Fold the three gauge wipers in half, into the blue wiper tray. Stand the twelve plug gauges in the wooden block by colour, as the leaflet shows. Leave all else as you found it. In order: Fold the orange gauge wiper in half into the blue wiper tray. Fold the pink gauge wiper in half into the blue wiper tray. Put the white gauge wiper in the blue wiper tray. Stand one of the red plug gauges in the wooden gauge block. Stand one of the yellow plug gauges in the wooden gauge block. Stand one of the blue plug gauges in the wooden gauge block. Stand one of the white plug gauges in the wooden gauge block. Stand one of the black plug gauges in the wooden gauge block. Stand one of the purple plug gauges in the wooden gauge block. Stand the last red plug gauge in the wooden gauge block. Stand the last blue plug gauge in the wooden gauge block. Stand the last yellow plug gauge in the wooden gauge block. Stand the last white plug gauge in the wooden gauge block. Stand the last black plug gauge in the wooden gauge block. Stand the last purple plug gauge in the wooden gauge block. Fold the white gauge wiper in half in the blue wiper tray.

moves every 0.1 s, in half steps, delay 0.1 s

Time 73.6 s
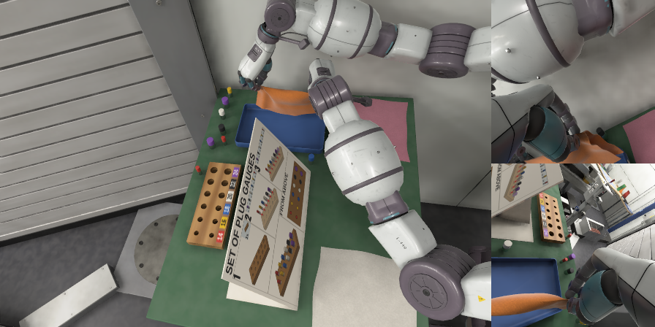C557 R484690448499595532418517445000t521552651i531567655m506562652e611659425 L529690434488592537498537407000t522449651i529431653m507436653e573680289

R474536520507494498500 L479536537511496499500e487482507
R480536515507494498500 L486538530508496499500e489486507
R488528511504494498500 L491530521506498499500e488486503
R494518508 L496518515503498500500e490488503
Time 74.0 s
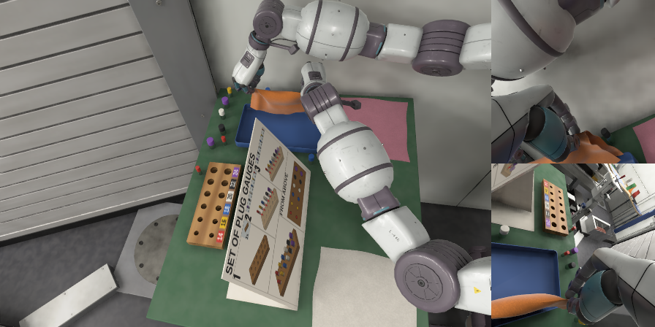C557 R479699453500593536422522442000t521552651i531567655m506562652e604653422 L525698443488590542502543410000t522449651i529431653m507436653e569675291

R499510504 L498510506e494494501
hold
hold
hold
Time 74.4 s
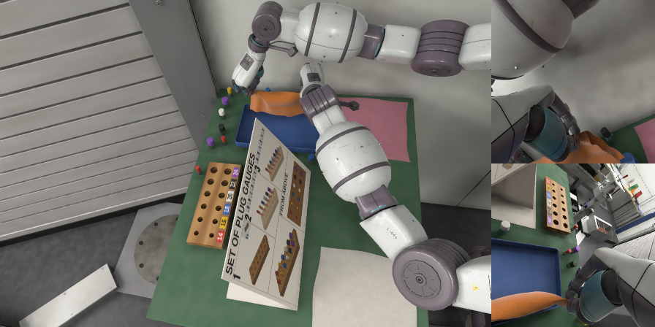C557 R479700453499593536422522442000t521552651i531567655m506562652e603653422 L524700443488590543502543410000t522449651i529431653m507436653e568674292

hold
hold
hold
L500500500
